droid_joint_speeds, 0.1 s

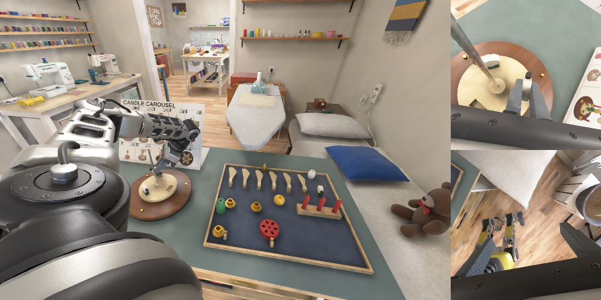R joints 161 65 -120 108 128 -115 44, 300 -320 454, 0 0 -100, 0 -100 0, 110. L joints 69 81 -97 71 71 -98 -31, 235 646 91, -60 31 -74, 42 90 3, 13. Torso joints 415. Base. Head 50 34. Camera 97 68 537, 53 63 -56, 77 -64 0

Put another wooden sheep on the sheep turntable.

[0.00, -0.01, 0.00, -0.01, 0.01, -0.01, 0.00, 0.00, -0.01, -0.12, -0.20, 0.21, -0.35, -0.10, 0.67, 1.00, -0.004, 0.000, 0.000, 0.00, 0.00, 0.00]
